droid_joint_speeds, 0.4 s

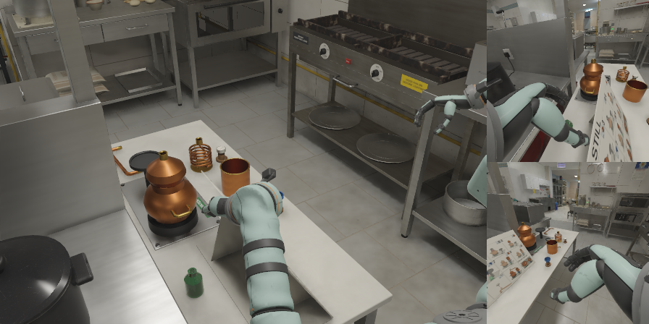R joints 124 107 -65 121 -91 71 -123, 498 -217 381, 11 66 -75, 98 -17 -1, 46, tips 13 10 105, 18 69 105, 3 68 105. L joints 80 92 -30 100 -123 81 -123, 636 337 311, 32 -52 -79, -84 -54 1, 67, tips 12 1 104, 17 -79 105, 3 -79 105. Torso joints 94. Base. Camera 31 784 927, 66 -53 -54, -64 -77 -3

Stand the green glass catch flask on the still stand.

[0.00, 0.00, 0.00, 0.00, 0.00, 0.00, 0.00, 0.42, 0.000, 0.000, 0.000, 0.000, 0.000, 0.000, 0.000, 0.000, 0.000, -0.29, -0.18, -0.18, -0.20, -0.37, -0.33, 0.33, 0.16, 0.000, 0.000, 0.000, 0.000, 0.000, 0.000, 0.000, 0.000, 0.000, 0.000, 0.000, 0.000, 0.000]
